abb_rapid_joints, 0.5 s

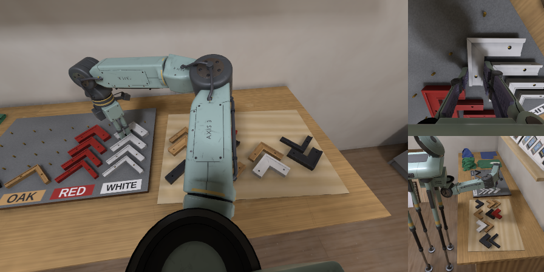R joints 19 106 -95 93 -74 84 118, 706 255 42, 0 0 -100, -72 -69 0, 29. Torso joints 621. Base. Head -8 50. Camera 232 -11 526, 64 -9 -77, -14 -99 0
MoveAbsJ [18.6,106.1,-95.5,92.5,-73.7,84.0,118.4], vmax, fine, tool0;
g_MoveTo 29.3;
Set_torso [620.6];
Set_base [0.0,0.0,0.0];
Set_head [-8.1,49.9];

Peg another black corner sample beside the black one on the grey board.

g_MoveTo 44.3;
Set_head [-8.0,49.9];
